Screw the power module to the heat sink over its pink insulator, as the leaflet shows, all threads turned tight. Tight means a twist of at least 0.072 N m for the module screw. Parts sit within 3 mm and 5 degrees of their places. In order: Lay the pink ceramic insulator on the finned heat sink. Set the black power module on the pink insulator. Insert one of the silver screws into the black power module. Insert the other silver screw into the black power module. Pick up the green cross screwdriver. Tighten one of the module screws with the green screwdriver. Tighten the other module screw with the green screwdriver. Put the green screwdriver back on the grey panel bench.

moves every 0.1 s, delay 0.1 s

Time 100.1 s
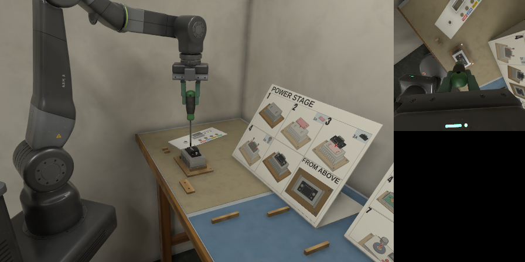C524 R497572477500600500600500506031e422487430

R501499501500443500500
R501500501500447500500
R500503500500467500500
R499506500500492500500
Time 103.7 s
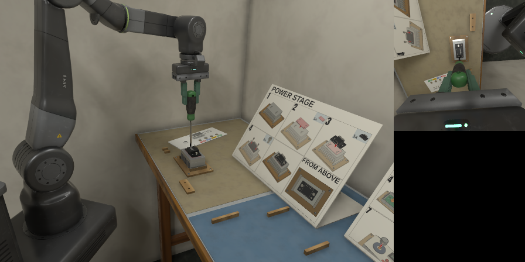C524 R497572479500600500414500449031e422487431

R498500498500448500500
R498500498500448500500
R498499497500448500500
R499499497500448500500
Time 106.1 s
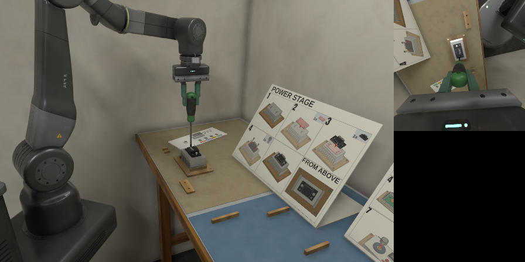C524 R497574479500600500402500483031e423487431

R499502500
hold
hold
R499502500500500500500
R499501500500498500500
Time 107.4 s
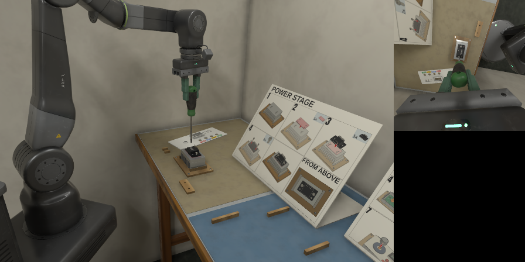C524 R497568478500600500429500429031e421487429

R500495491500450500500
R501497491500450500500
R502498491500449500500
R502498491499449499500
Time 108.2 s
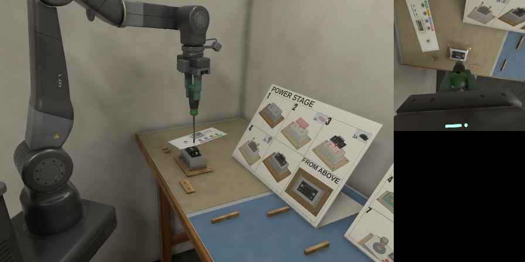C524 R499566470500600500569500427031e420486426

R504502491500449500500
R504504492500449500500
R504506493499450499500
R503507495499453499500
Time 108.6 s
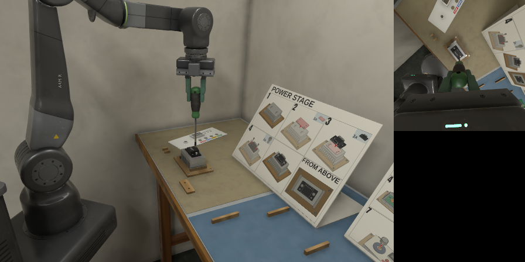C524 R501567466500600500600500495031e421486426

R501505498500470500500
hold
hold
hold
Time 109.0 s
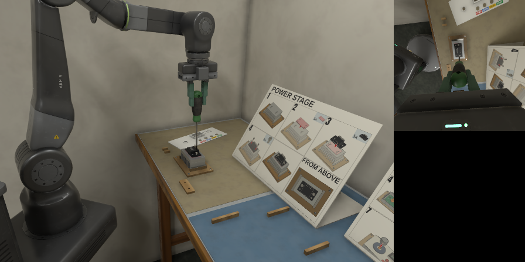C524 R503569465500600500592500539031e422487426

hold
R499503500
R499508500
R499510500
R499508500500503500500
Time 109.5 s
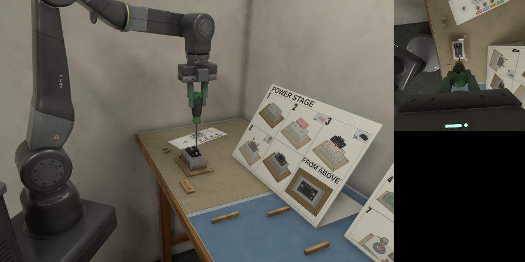C524 R502571465500600500592500539031e422487427

R498504499500523500500
R497502499500545500500
R497502500500554500500
R497502500500556500500
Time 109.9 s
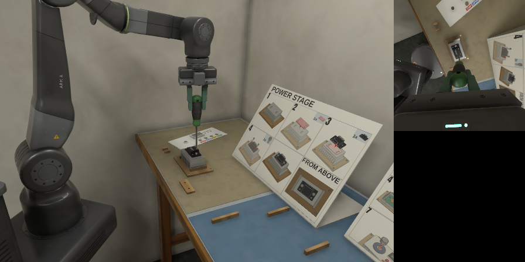C524 R502573465500600501600500506031e422487427

R497502501500557500500
R498502501499557501500
R498502502499556501500
R498502502500556500500
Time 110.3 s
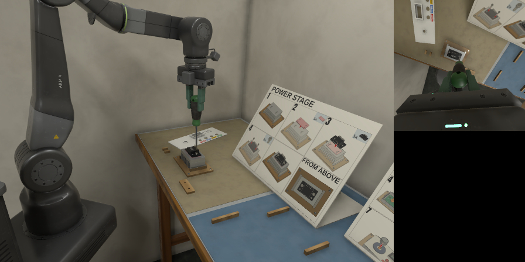C524 R501573466500600501571500429031e422487426

R498502502500557500500
R499502502500557500500
R500502502500556501500
R500502502500556501500
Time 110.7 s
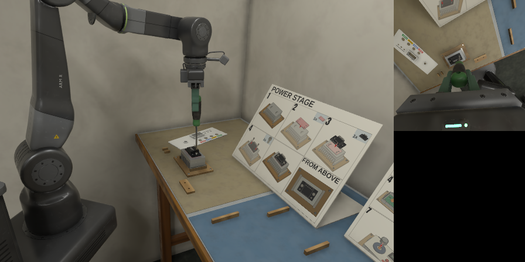C524 R501573467501600500494500400031e421487427

R501502501500557500500
R501502501500557500500
R501502501500557500500
R501502500500557500500
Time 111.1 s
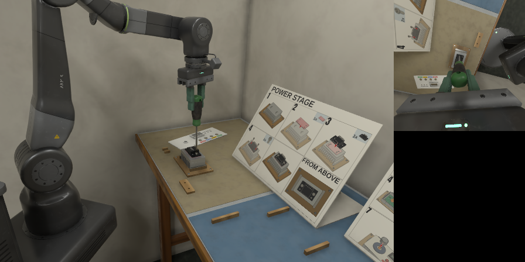C524 R501573468501600500421501438031e422487427

R502502500500556500500
R502502499500556501500
R502502499500557500500
R501501498500553500500
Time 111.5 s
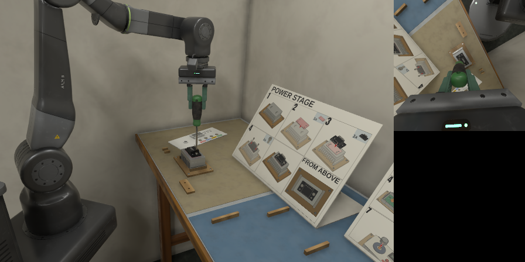C524 R503573468500600500402500518031e423487428

R500498499500533500500
R499495499500508500500
R498495500500479500500
R498497501500456500500
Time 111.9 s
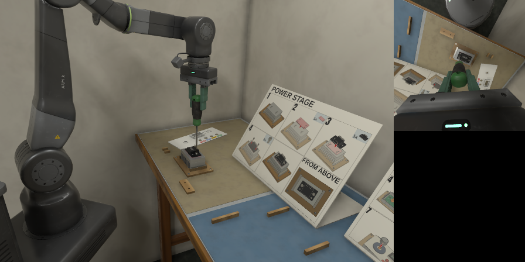C524 R503572467500600500421500561031e423487428

R497499501500446500500
R496499500500444500500
R496499500500443500500
R497499499500443500500
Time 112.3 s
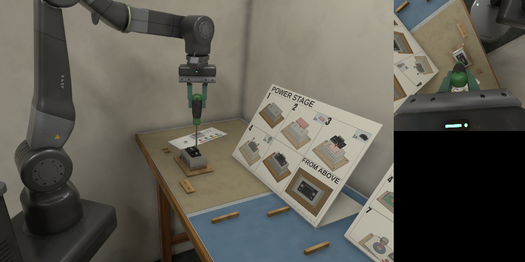C524 R502572468500600500400500491031e423487428

R497499498500444500500
R497499498500444500500
R497499498500443500500
R498499498500443500500
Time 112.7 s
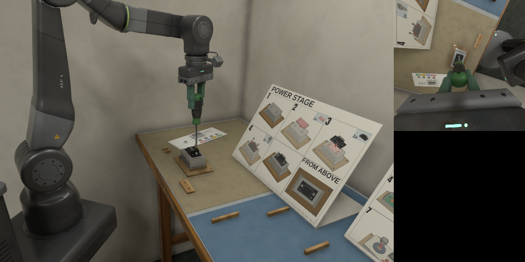C524 R501572467500600500441500419031e422487427

R499499497500444500500
R499500497500444500500
R499500497500443499500
R500499497500443499500
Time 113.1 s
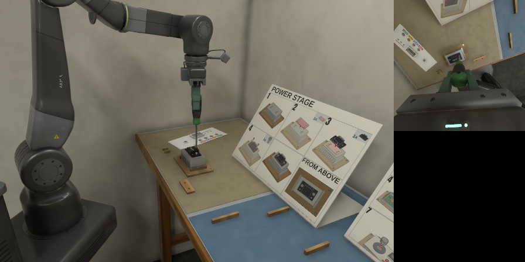C524 R501572466500600500522500403031e422487427

R500499497499444500500
R501499498499444500500
R502499499500443500500
R502499499500443500500
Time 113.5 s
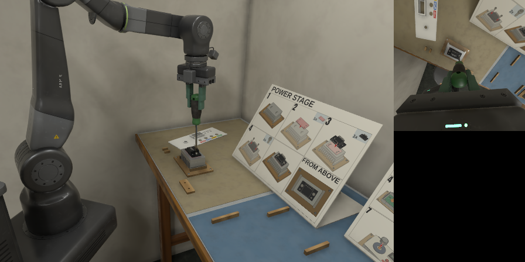C524 R501572465500600500588500453031e422487426

R501500500500443500500
R501500501500444500500
R501499501500444499500
R501499501500447499500
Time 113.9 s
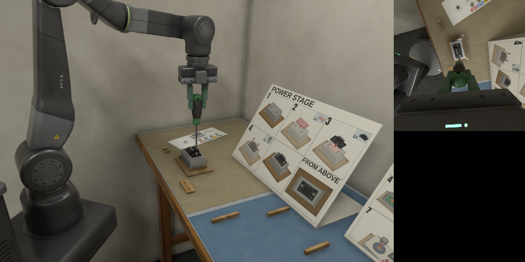C524 R502572465500600500593500536031e423487427

R500502500500467500500
R500506500500492500500
R498505499500522500500
R497502498500545500500
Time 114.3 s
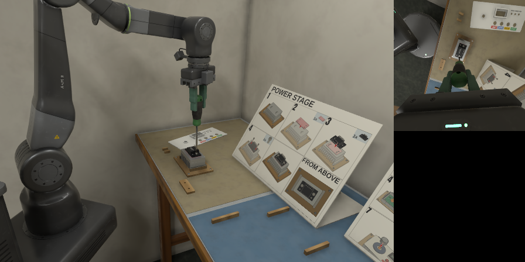C524 R503573466500600500565500576031e423487427

R497502499500555500500
R497502499500557500500
R497502500500558500500
R497502500500558500500
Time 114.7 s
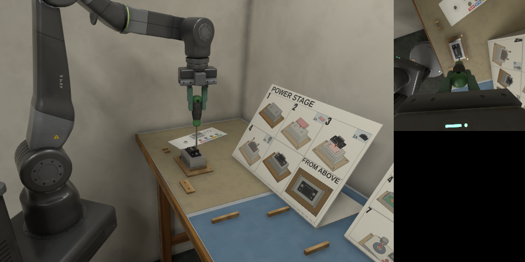C524 R502573465500600501599499511031e422487427

R497502501500558500500
R497502501500558500500
R498502502500557500500
R498502502500557501500
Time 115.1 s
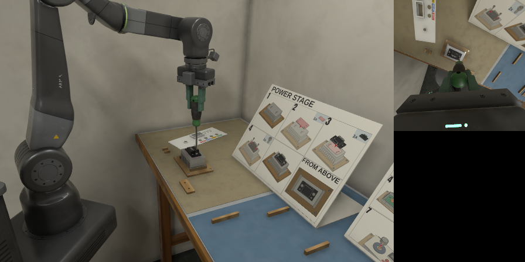C524 R501573465501600501573500432031e421486426

R499502502500558501500
R499502502500558500500
R500502502500558500500
R500502502500558500500
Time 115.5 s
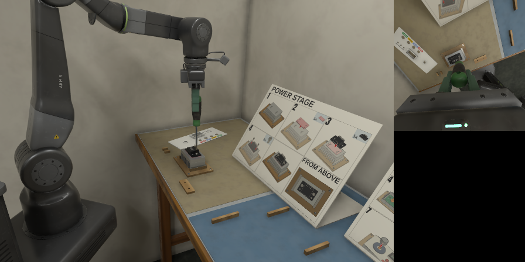C524 R501573467501600501497501400031e422487427

R501502502500558500500
R501502502500557500500
R502502501500557500500
R502502500500558500500
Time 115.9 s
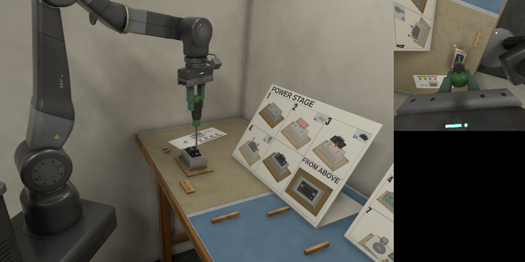C524 R501573468501600500422501437031e422487427

R502502500500558500500
R502502499500558500500
R502502499500558500500
R501502498500554500500
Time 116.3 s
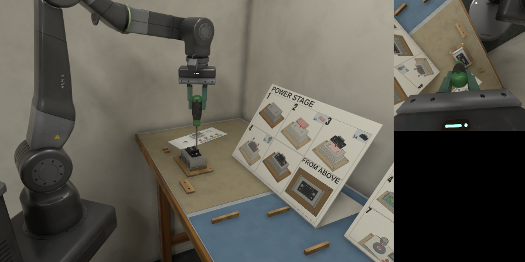C524 R502573468500600500402500517031e423487428

R500502499500534500500
hold
hold
hold
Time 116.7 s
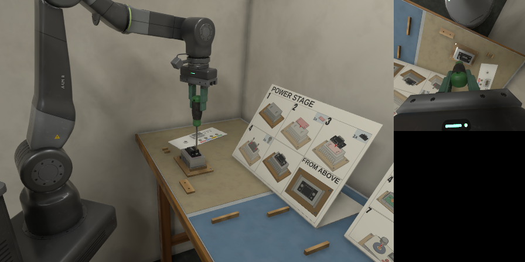C524 R503573467501600501423500563031e423487428

R500498500
R499495500500497500500
R498495501500477500500
R497497501500455500500
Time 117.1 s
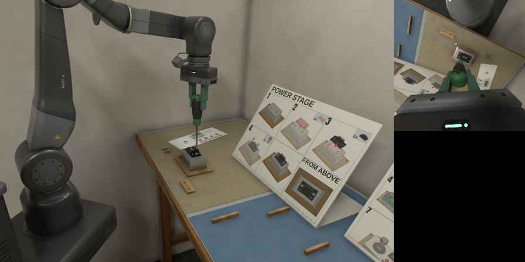C524 R503572467500600500419500558031e423487428

R497499501500446500500
R497499500500444500500
R496499499500443500500
R496499499500443500500
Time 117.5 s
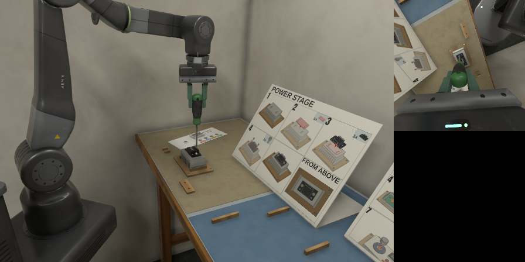C524 R502572468500600500402500481031e423487428

R496499499500444500500
R497499498500444500500
R497499497500443500500
R498500497500443499500
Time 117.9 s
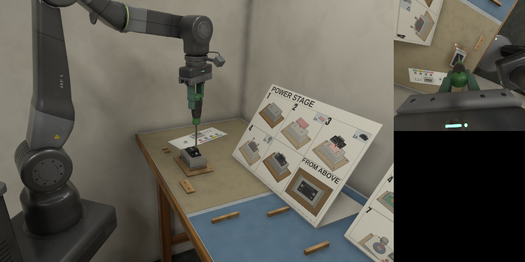C524 R501572467500600500450500413031e422487427

R498500497500444499500
R499499497499444500500
R500499497499443500500
R500499497500443500500
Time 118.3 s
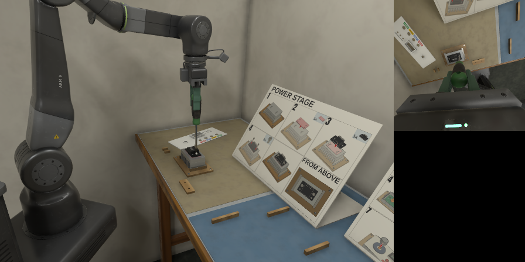C524 R501572466500600500533500406031e421486426

R500499497500444500500
R501499498500444500500
R502500499500443500500
R502500499500443500500
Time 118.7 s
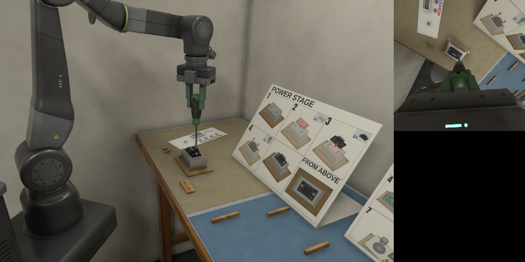C524 R501572465500600500593500463031e421486426

R502499500500444499500
R502499500500444499500
R501499501500443500500
R501500501500447500500
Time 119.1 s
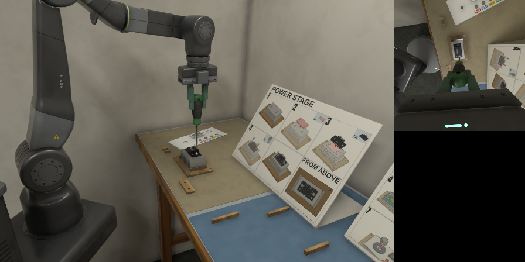C524 R503572465500600500589500546031e422487427

R500503500500467499500
R499505500500492499500
R498504499500522500500
R498502498499545500500
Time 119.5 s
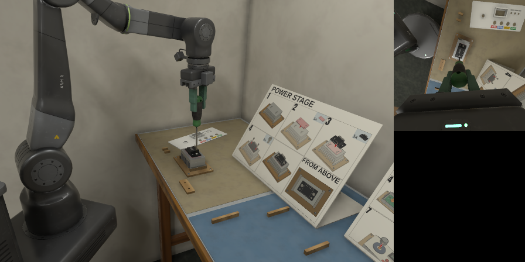C524 R503573465501600501569499573031e423487427

R497502499500555500500
R496502499500557500500
R496502500499558500500
R497502500499558501500
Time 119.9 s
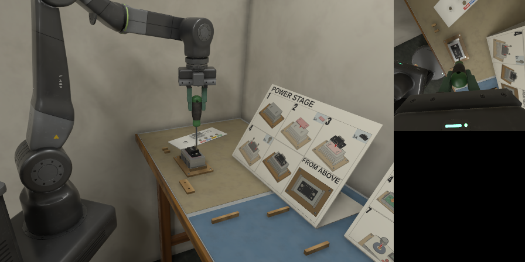C524 R502573465501600501600499501031e422487426

R497502501500558501500
R497502501500558500500
R497502502499557500500
R498502502500557500500
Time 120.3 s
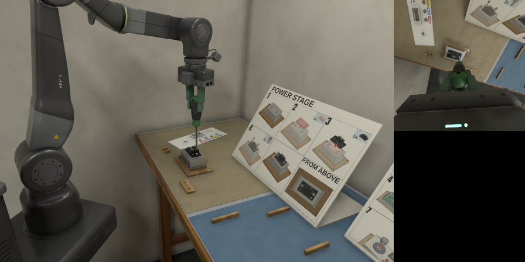C524 R501573466501600501566500425031e421486426

R499502502500558500500
R499502502500558500500
R500502502500558501500
R500502502500558500500
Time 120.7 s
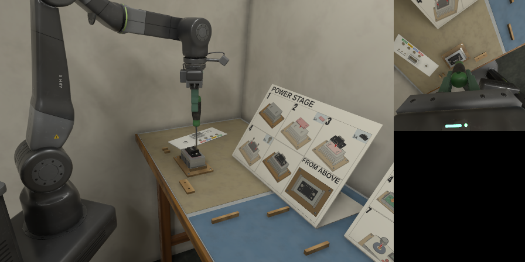C524 R501573467501600500486500401031e421487427

R501502502500558500500
R501502502500557500500
R502502501500557500500
R502502501500558500500
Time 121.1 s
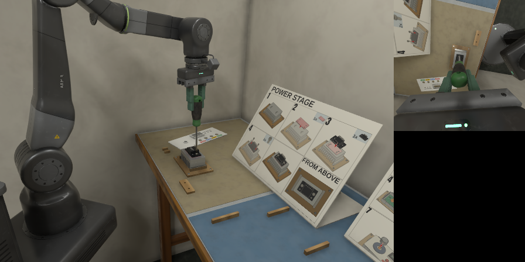C524 R501573468501600500416501445031e422487427

R502502500500558500500
R502502499500558500500
R502502498500558500500
R502501498500554500500
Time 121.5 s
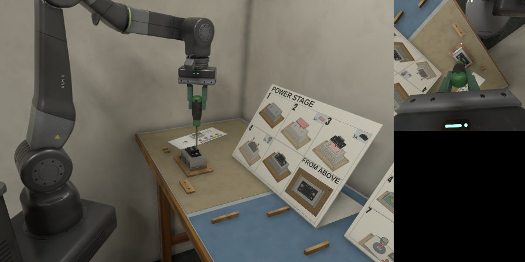C524 R503573468500600500404500528031e423487428

R501498499500534500500
R499495500500508500500
R498495500500478499500
R497497501500456499500
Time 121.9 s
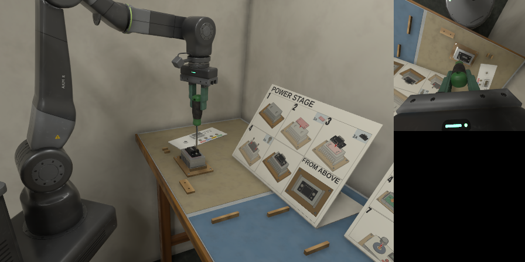C524 R503572468500600500418500558031e424487428

R496499501499446500500
R496499500499444500500
R496499499500444500500
R496499499500443501500
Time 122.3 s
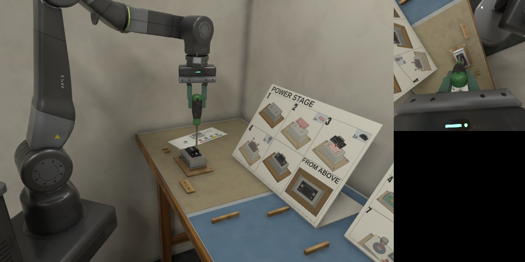C524 R502572468501600500402501481031e423487428

R497499499500443500500
R497499498500444500500
R497499497500444500500
R498500497500443500500
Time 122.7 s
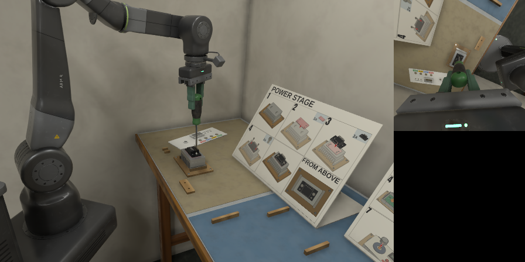C524 R501572467500600500450500413031e422487427

R499500497499443500500
R499499497499444500500
R499499497500444500500
R500499497500443500500
